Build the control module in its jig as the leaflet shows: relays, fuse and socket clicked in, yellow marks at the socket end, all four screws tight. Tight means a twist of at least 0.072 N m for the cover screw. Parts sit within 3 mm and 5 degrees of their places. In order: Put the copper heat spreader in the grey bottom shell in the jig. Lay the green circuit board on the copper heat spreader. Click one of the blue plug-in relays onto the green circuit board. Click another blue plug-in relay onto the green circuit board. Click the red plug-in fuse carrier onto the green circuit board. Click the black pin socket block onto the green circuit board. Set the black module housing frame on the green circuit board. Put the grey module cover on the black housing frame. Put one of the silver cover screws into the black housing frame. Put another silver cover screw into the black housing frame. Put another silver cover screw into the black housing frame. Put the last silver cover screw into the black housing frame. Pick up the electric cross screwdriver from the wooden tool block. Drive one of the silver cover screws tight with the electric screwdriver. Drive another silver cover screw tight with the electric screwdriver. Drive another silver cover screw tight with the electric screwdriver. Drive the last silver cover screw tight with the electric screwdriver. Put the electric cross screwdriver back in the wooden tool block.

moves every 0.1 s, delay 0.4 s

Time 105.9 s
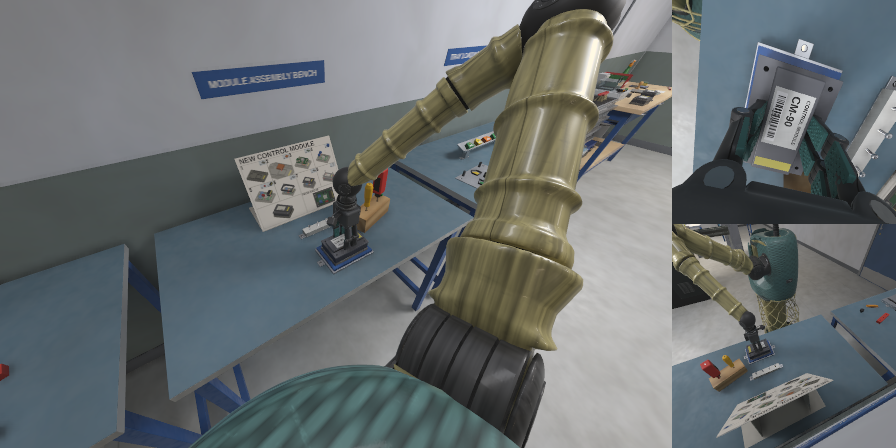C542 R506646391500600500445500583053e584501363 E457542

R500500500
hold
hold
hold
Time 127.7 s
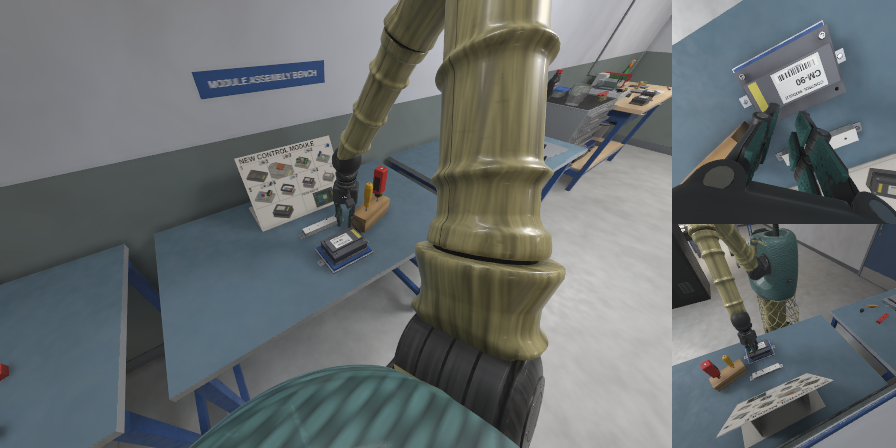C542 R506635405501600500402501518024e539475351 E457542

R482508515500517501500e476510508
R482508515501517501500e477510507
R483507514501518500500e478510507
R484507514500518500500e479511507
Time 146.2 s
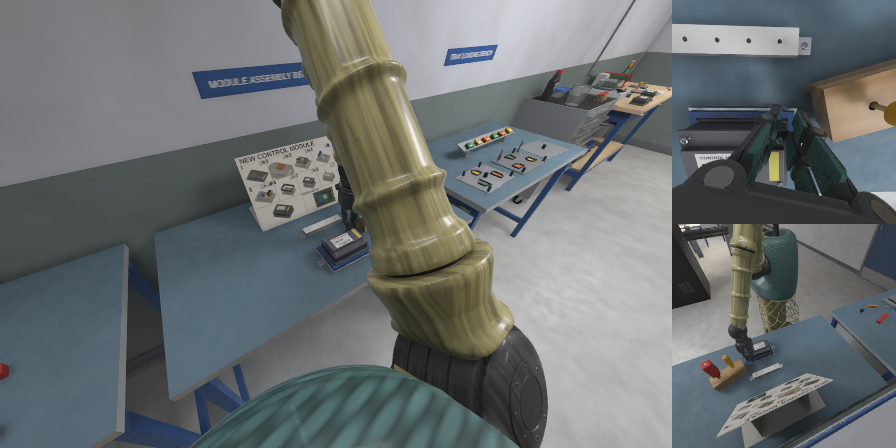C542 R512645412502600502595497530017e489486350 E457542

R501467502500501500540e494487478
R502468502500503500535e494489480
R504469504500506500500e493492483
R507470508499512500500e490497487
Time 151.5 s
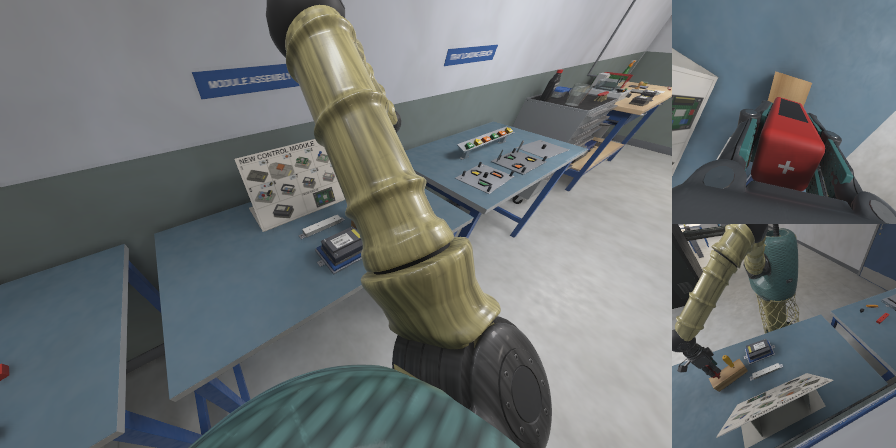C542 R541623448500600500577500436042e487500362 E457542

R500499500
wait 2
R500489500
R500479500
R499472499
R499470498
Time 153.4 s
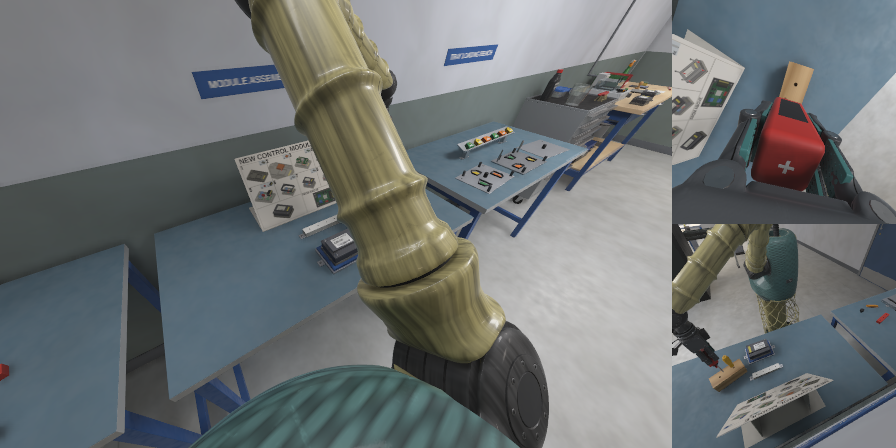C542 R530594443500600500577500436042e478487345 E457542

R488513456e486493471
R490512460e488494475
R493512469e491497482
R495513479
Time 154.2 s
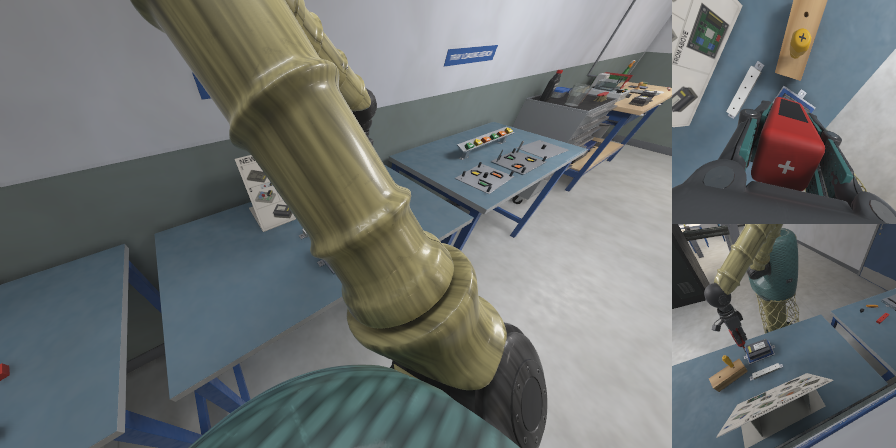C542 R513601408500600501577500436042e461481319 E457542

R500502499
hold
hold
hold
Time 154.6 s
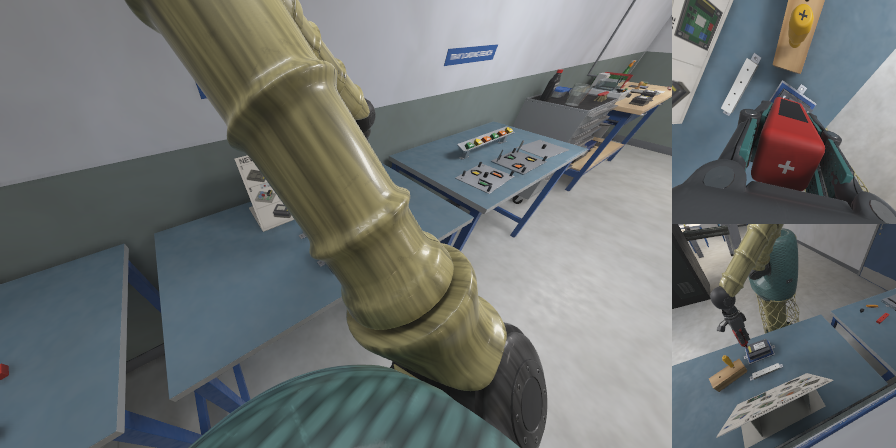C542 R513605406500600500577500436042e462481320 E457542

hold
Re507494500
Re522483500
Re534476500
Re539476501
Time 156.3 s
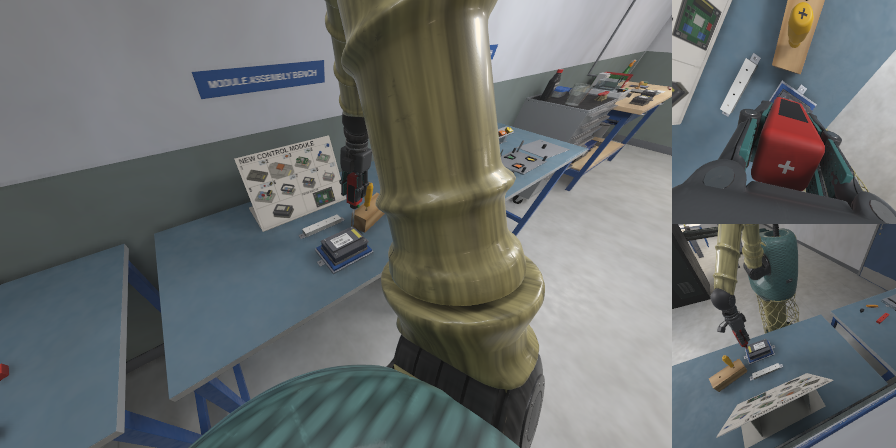C542 R513606406500600500577500436042e499463322 E457542

R498507497502500500500
R499508497
R499507499
R499507500
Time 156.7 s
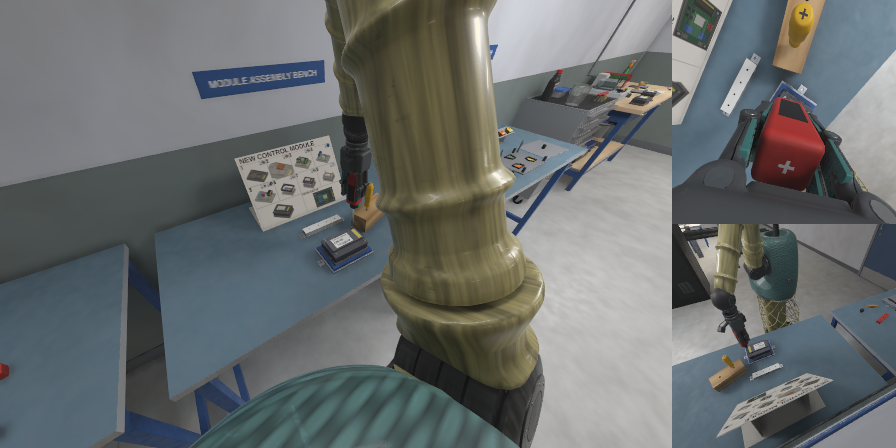C542 R513606406500600500577500436042e499463322 E457542

R500510500
R500511500
hold
hold
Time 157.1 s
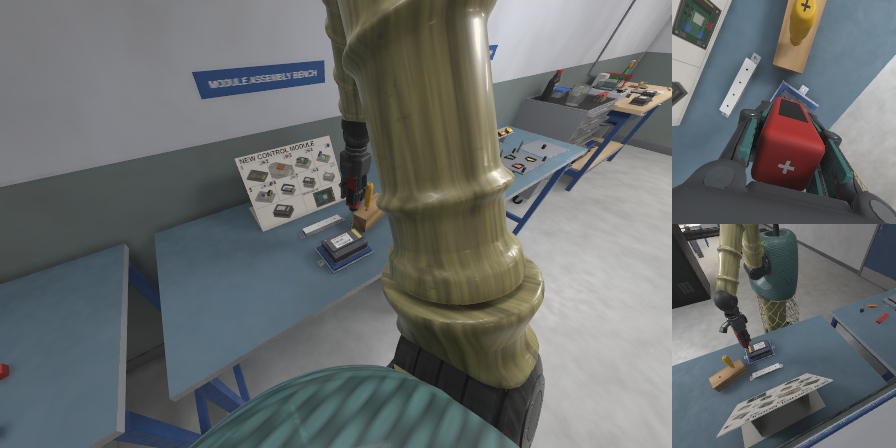C542 R512609406500600502577501436042e499463324 E457542

hold
R501510500
hold
R501510500499500501500
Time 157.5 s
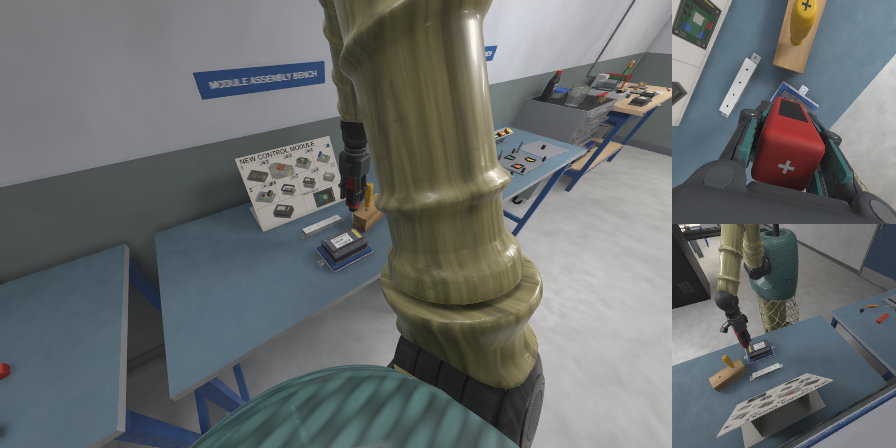C542 R512609406500600502577501436042e499463324 E457542

hold
hold
hold
hold
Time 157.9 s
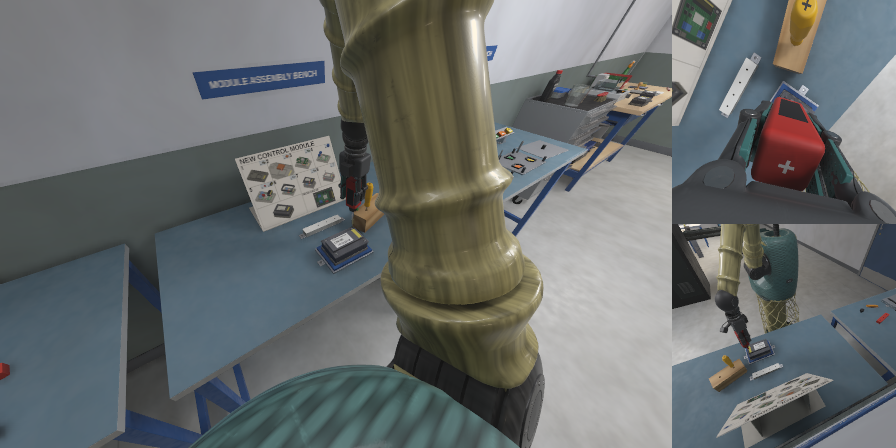C542 R512609406500600502577501436042e499463324 E457542

hold
hold
hold
hold
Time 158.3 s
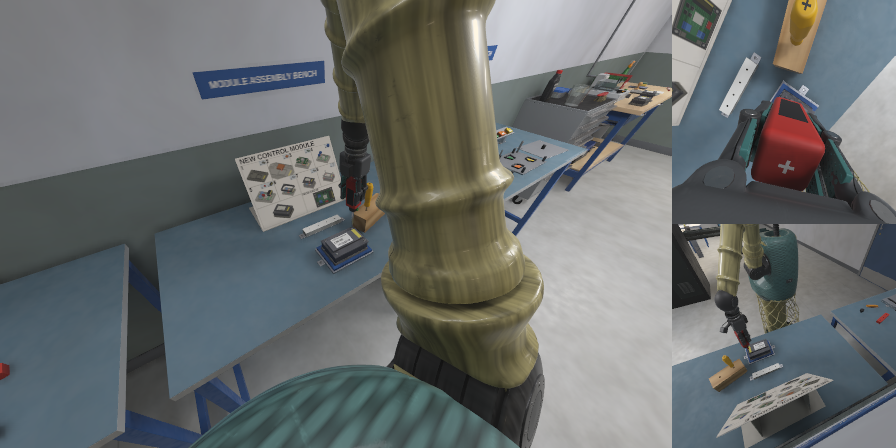C542 R512609406500600502577501437042e500463324 E457542

hold
hold
hold
hold
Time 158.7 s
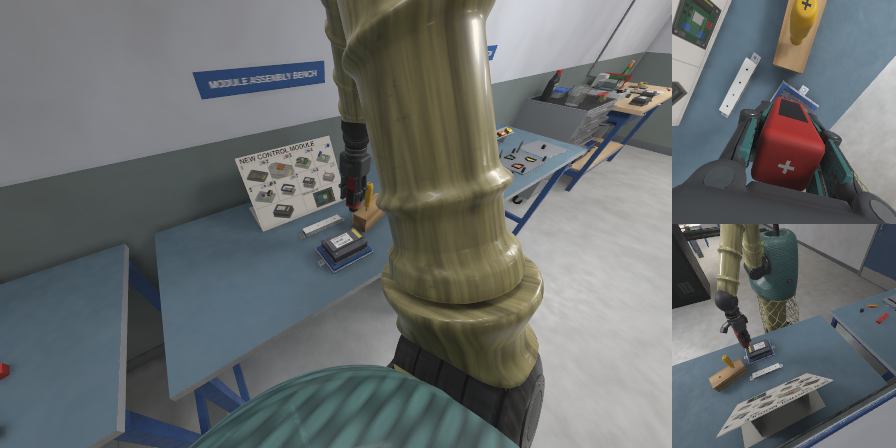C542 R512609406500600502577501437042e500463324 E457542

hold
hold
hold
hold
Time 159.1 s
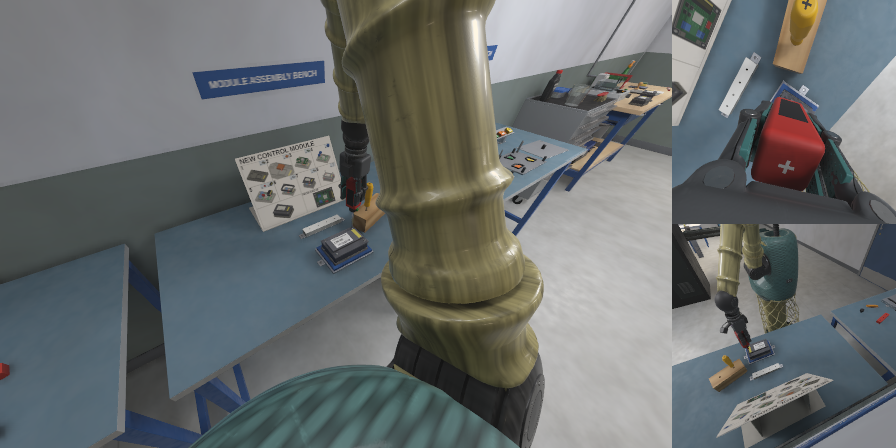C542 R512610406500600502577501437042e500463324 E457542

hold
R501507500
hold
hold
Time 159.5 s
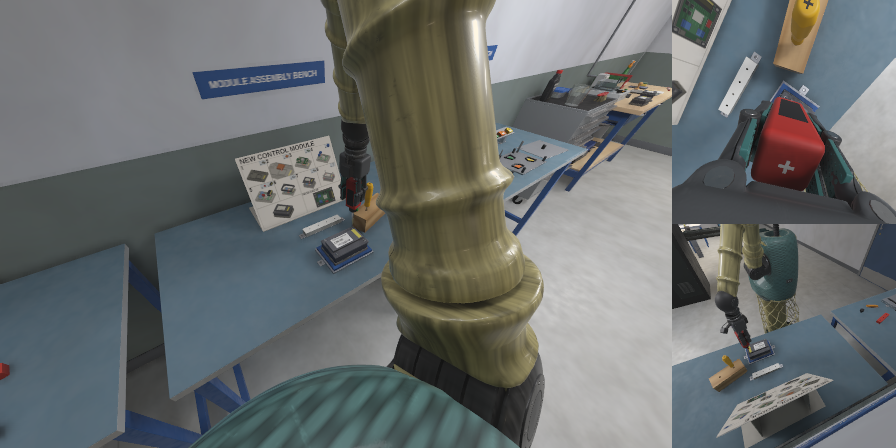C542 R512610406500600502578501437042e500463324 E457542

R501505500
R501502500
R501500500
R501499500500501500500
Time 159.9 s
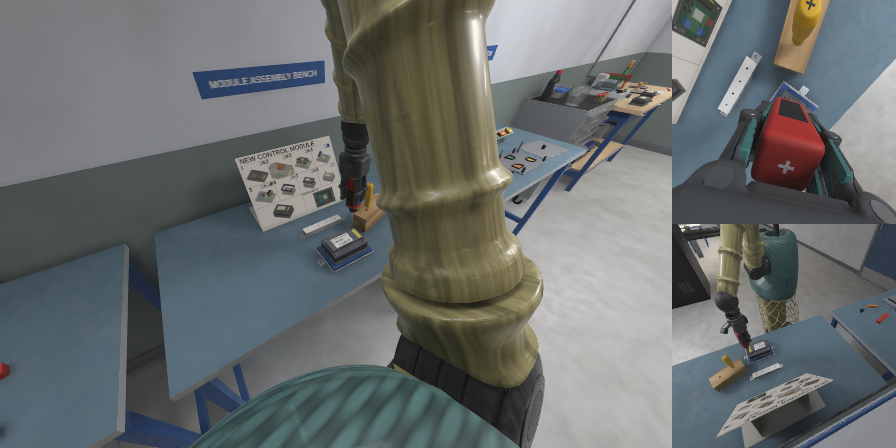C542 R512610406500600502579501438042e500463325 E457542

R500499499500498500500
R500498499500495500500
R500497499500495500500
R500496500
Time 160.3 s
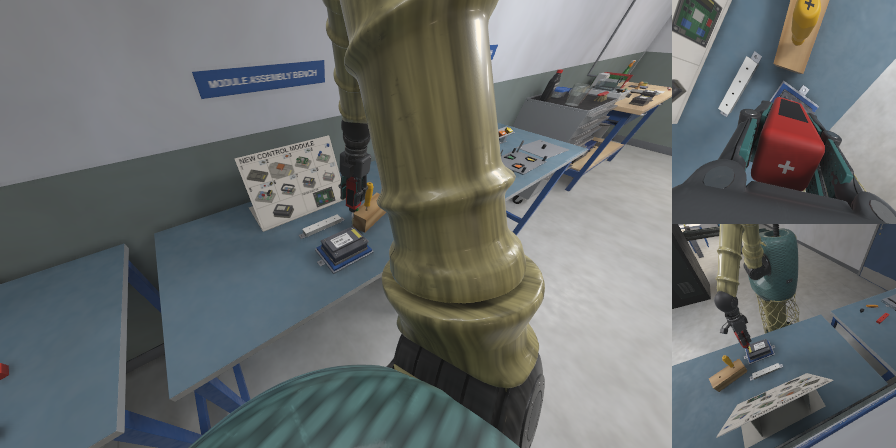C542 R512609406500600501579501438042e501463324 E457542

R499491499
R500485499
R504483493500501500500
R509486485500502500500
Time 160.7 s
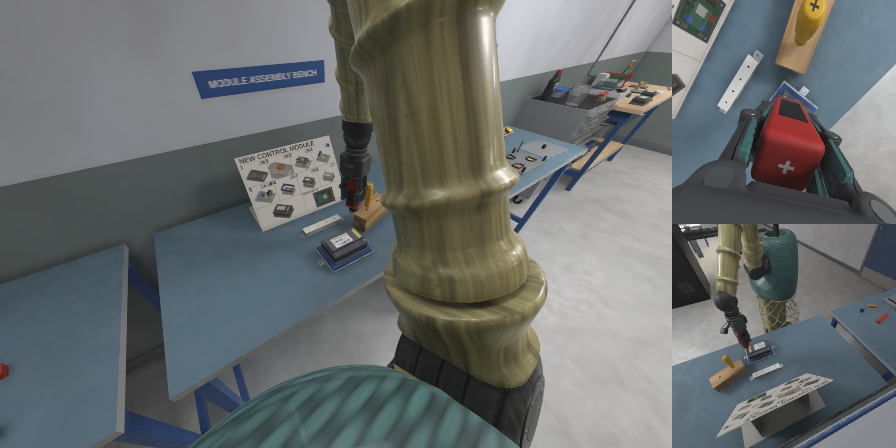C542 R512609405499600501582501442042e502462324 E457542

R514490477500503500500
R518494471500504500500
R518499472500504499500
R514504477500503499500
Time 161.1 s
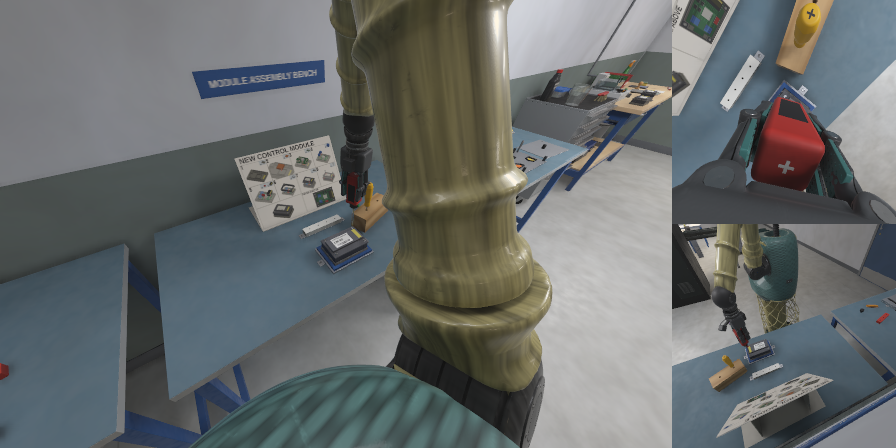C542 R514604403499600501581501442042e503459318 E457542

R508507486500502500500
R504508495
R502507499
R500504499
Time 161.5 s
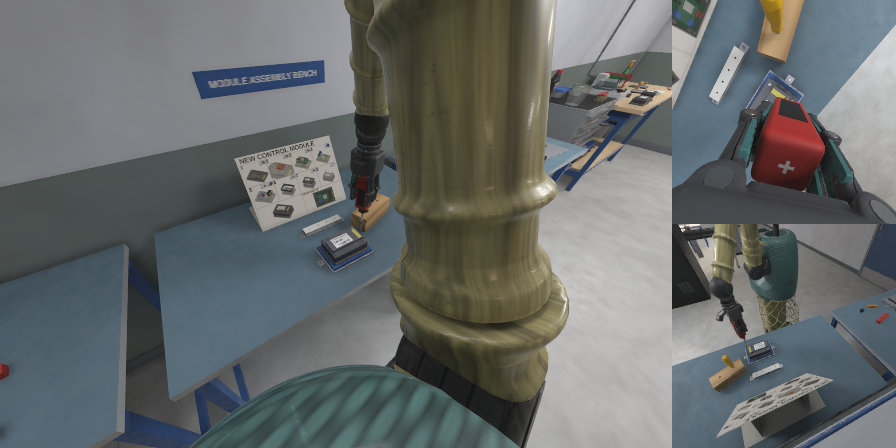C542 R520602393499600502578502438042e506456311 E457542

R499502499
hold
hold
hold
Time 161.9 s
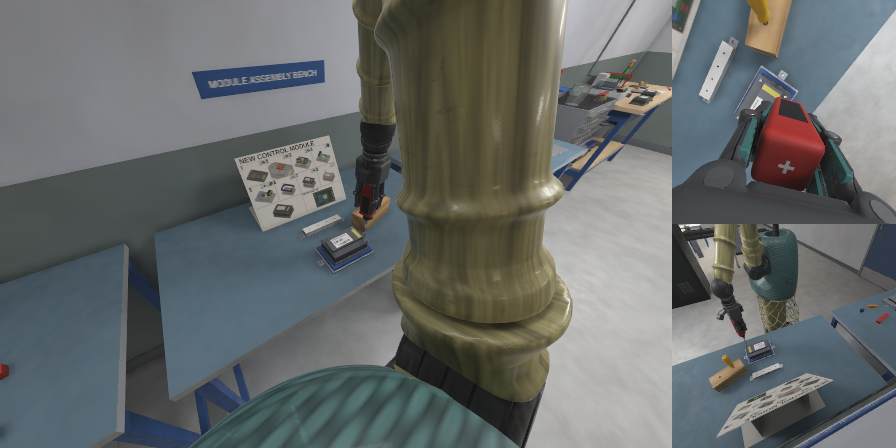C542 R523606390499600502577502436042e508456312 E457542

hold
R500502500499500499500
R500506501
R499508502
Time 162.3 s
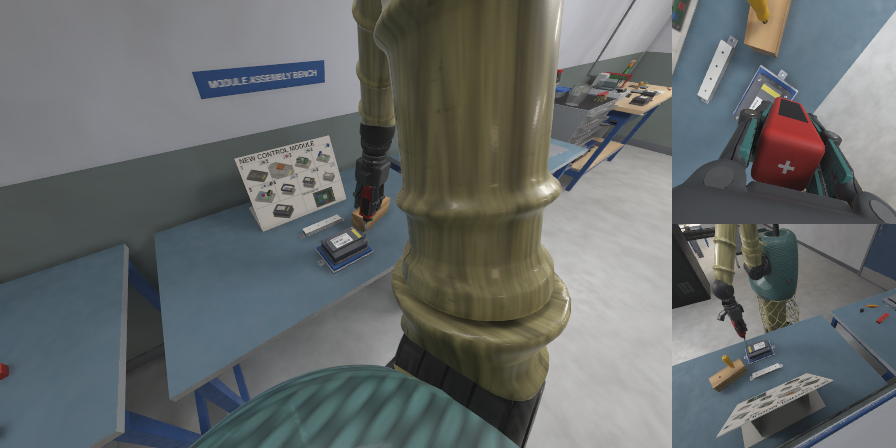C542 R523607390499600502577502436042e508456313 E457542

R500507500
R499510499
R500513500
hold
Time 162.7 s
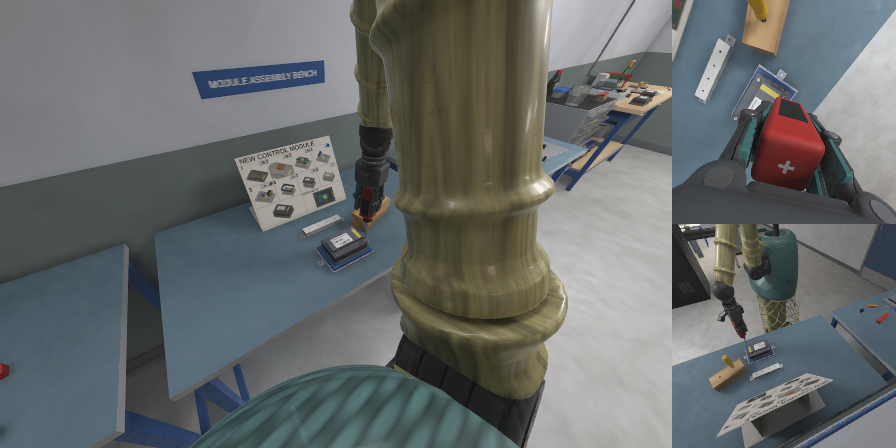C542 R523608390500600501577500436042e507457315 E457542

hold
hold
hold
hold
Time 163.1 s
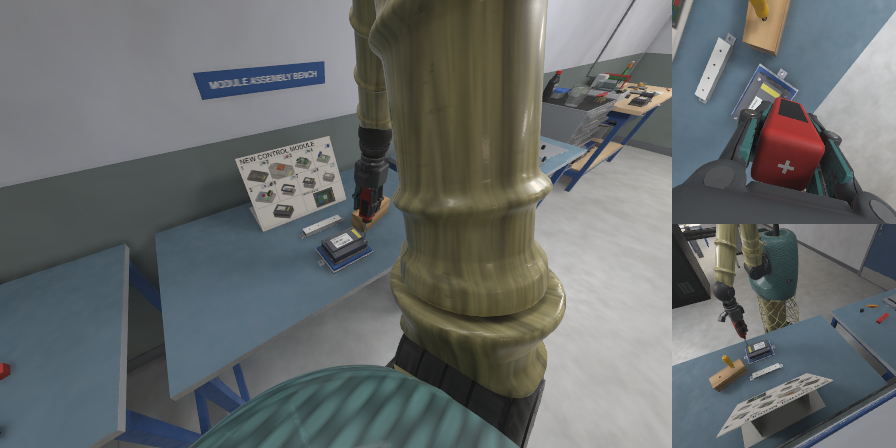C542 R523608391500600501577501437042e507458316 E457542

hold
hold
hold
hold
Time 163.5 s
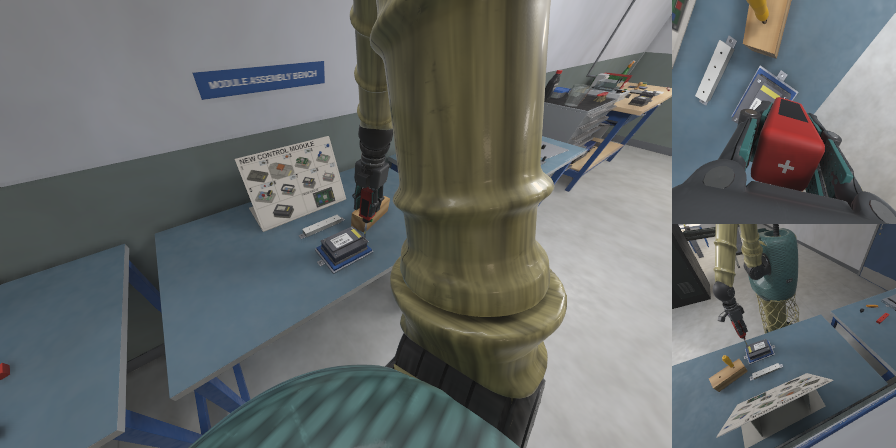C542 R523608391500600501577500436042e507458316 E457542

hold
hold
hold
hold
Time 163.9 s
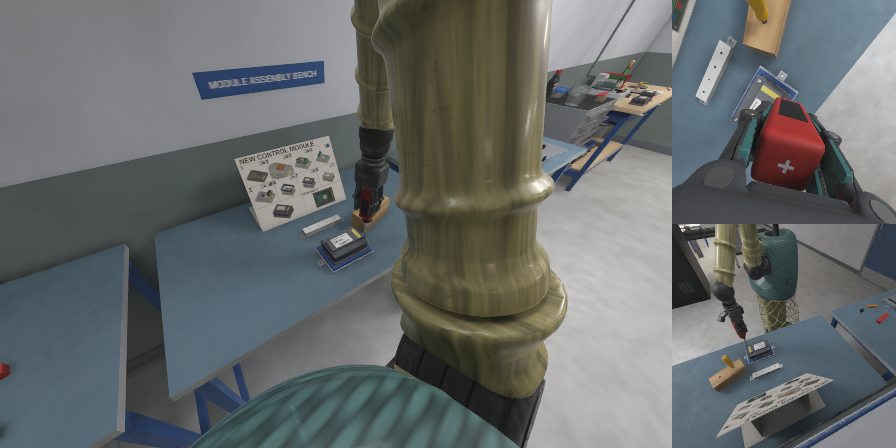C542 R523608391500600501577501437042e507458316 E457542

hold
R500511501
R502511500
hold
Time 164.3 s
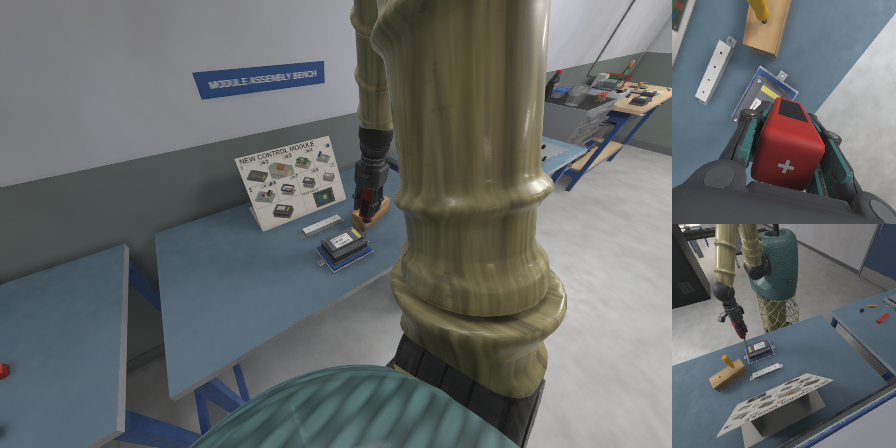C542 R523609391500600502577501436042e507457316 E457542

hold
hold
hold
hold
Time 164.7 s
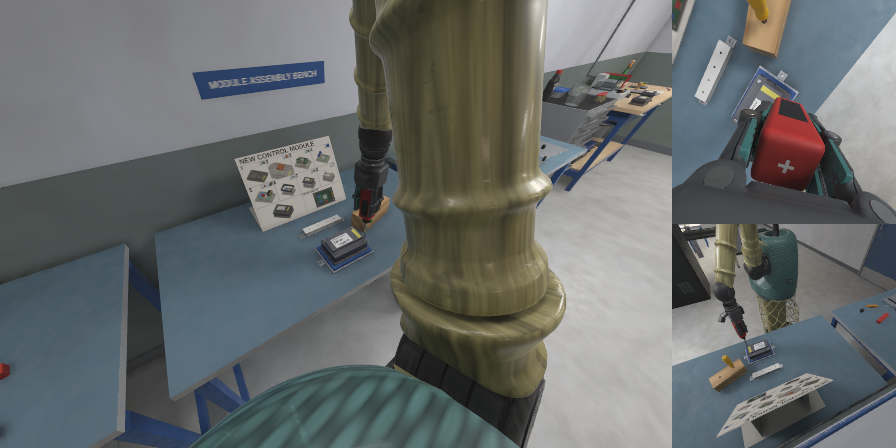C542 R523609391500600501577500436042e507458317 E457542

hold
hold
hold
hold
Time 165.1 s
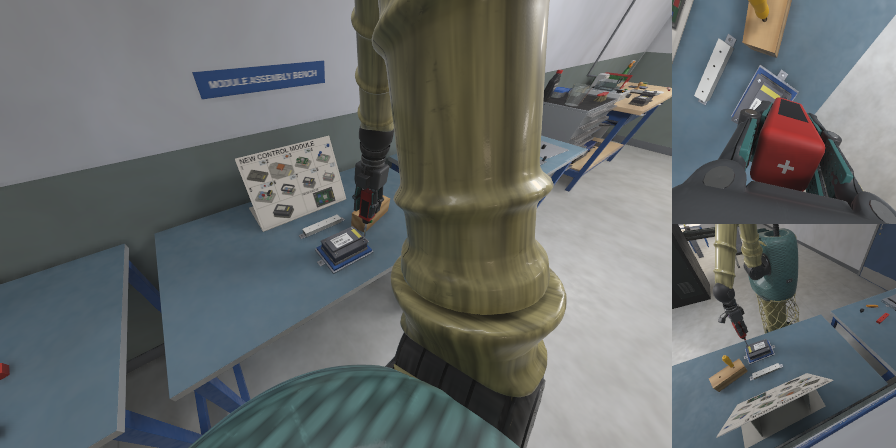C542 R523610391499600502577501437042e508458317 E457542

hold
hold
hold
hold
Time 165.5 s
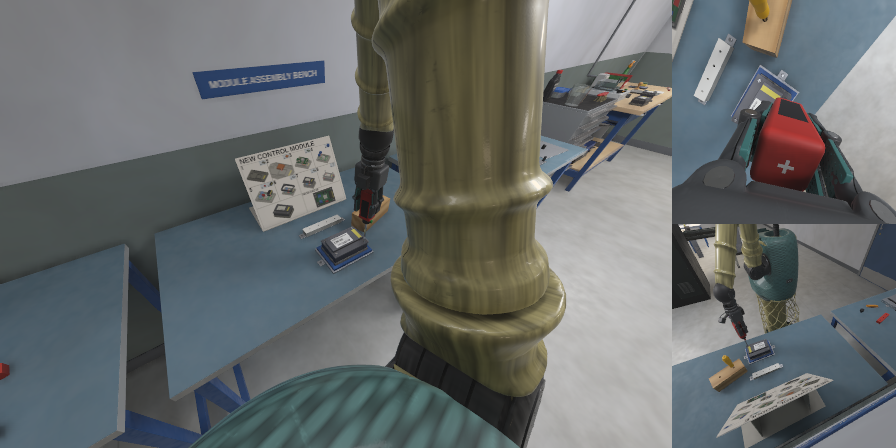C542 R523610391500600501578501437042e508458317 E457542

hold
hold
R500504499
R500501499
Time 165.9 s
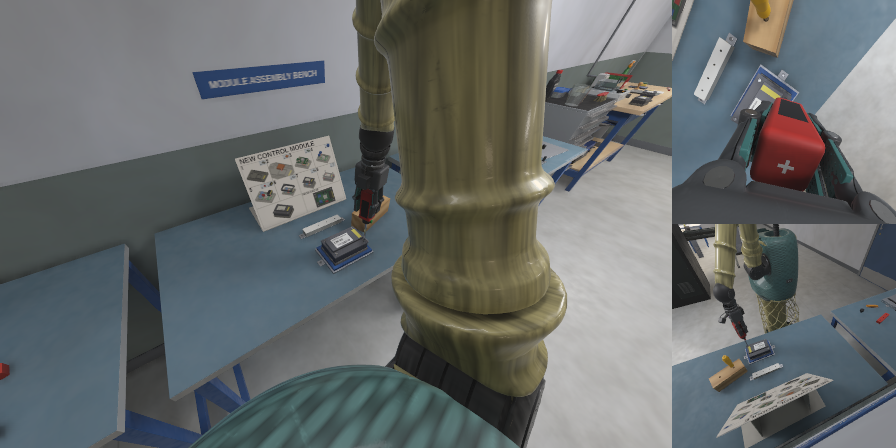C542 R523610391499600501579501438042e508458317 E457542

R500500499499501500500
R501499499499500500500
R501499499499497500500
R500498499499494499500
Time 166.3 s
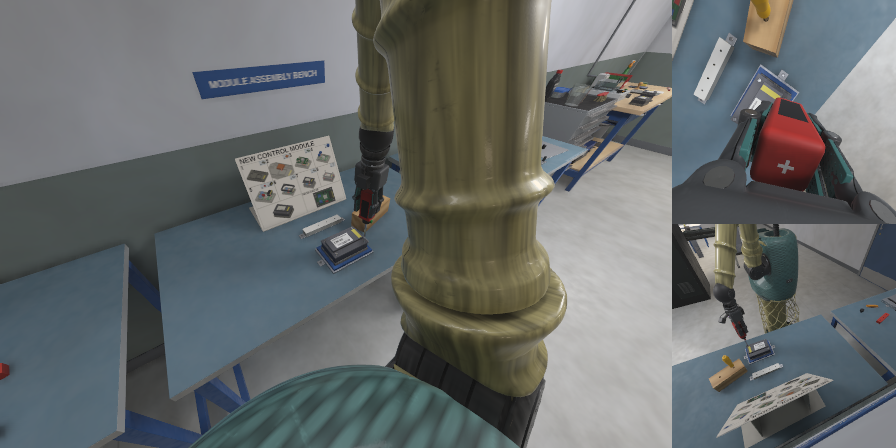C542 R523610390500600501578501438042e508457316 E457542

R500497499
R500494499
R500488498
R498483497
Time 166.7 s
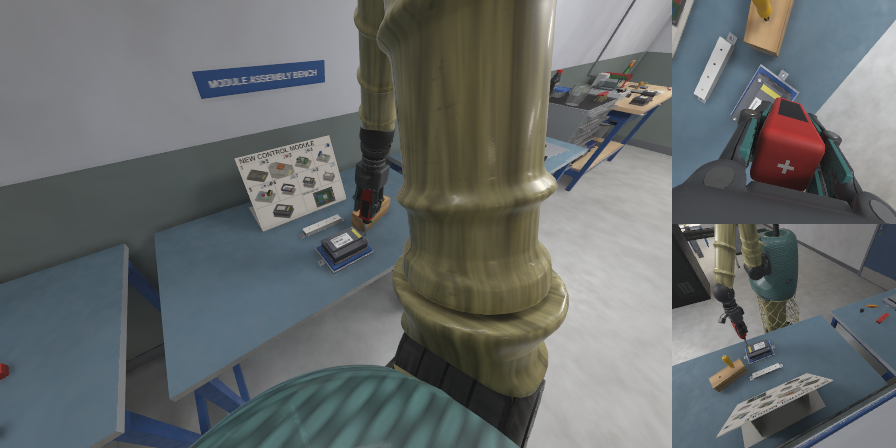C542 R523610390499600501580501439042e510457316 E457542

R489484493
R480488488500501500500
R470493481500503500500
R464496476501503500500
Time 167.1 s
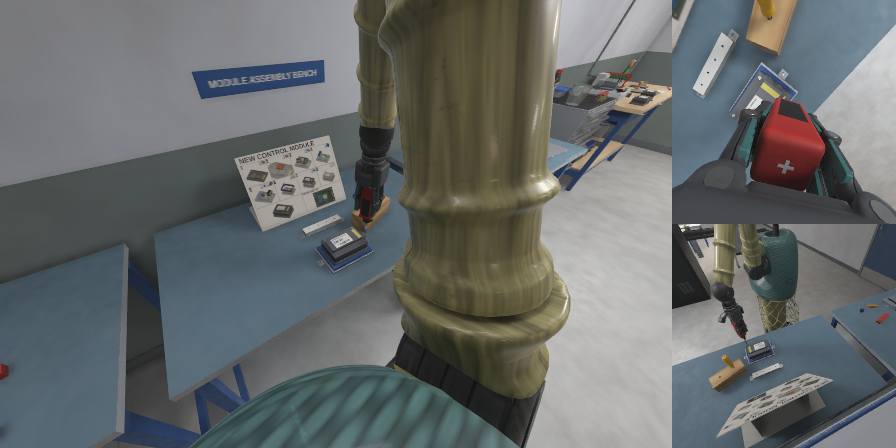C542 R523607390500600500582500442042e509457314 E457542

R463497474501503501500
R466497476500503501500
R474502482499503501500
R481507488
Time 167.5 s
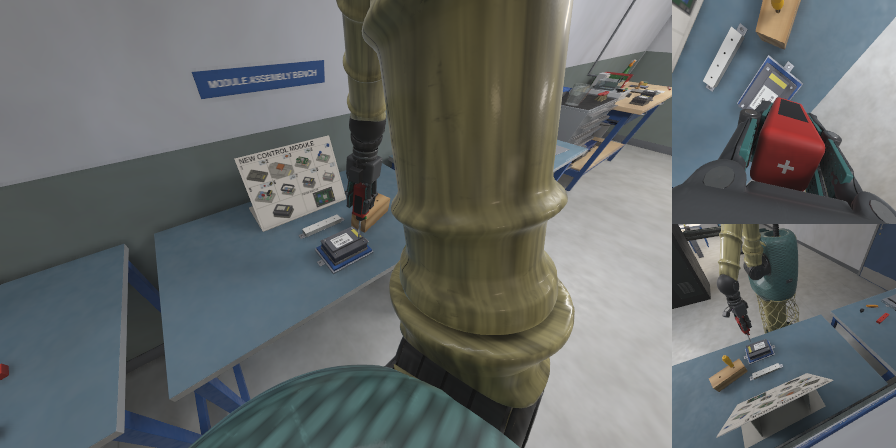C542 R515602385500600500580500441042e502455305 E457542

R490508494
R497507498
R500505499
R500504499
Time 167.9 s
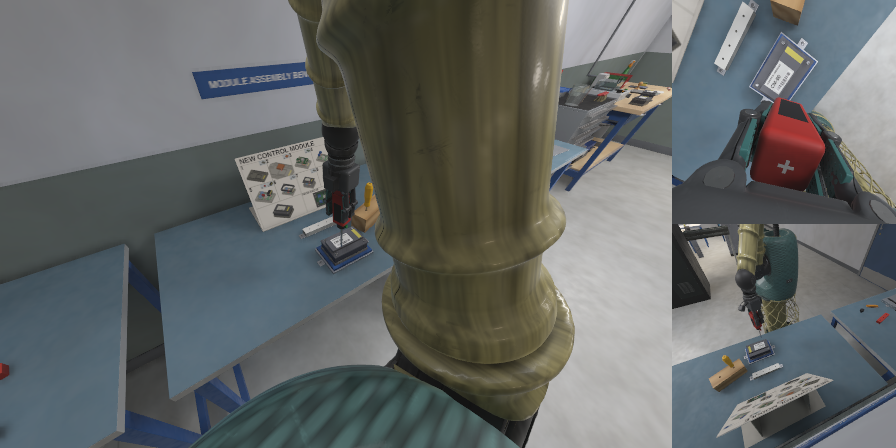C542 R500602375500600501578501437042e493455294 E457542

R499502500
hold
hold
R501499499
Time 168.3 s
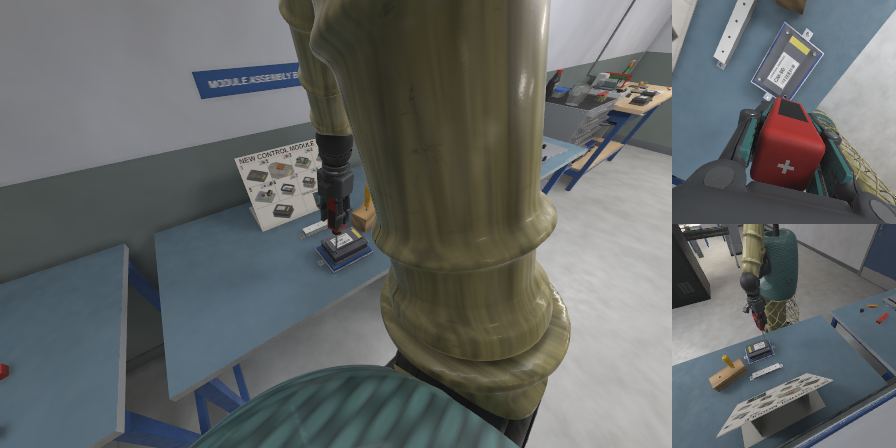C542 R498606373499600501577501437042e493456296 E457542

hold
hold
hold
R500502499502500500500
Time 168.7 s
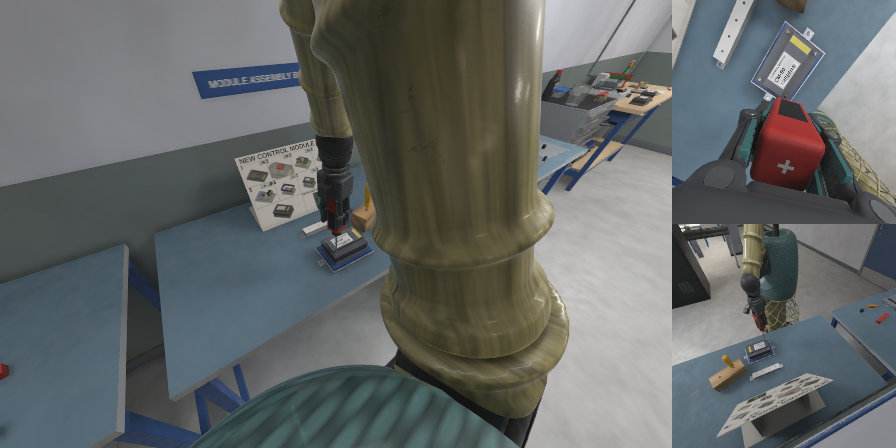C542 R498607373499600501577501437042e492456297 E457542

R500505499
R500507499
R500507499501500499500
R500508499
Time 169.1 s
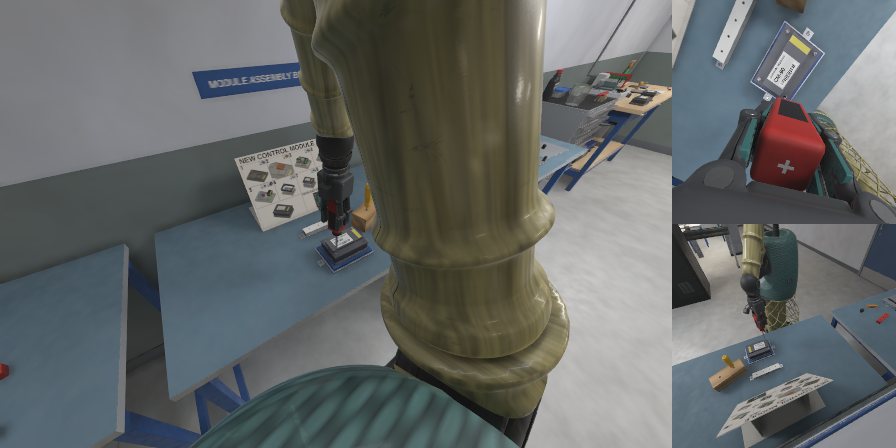C542 R498607373499600501577501437042e493456297 E457542

R501511499
R501511500
hold
hold
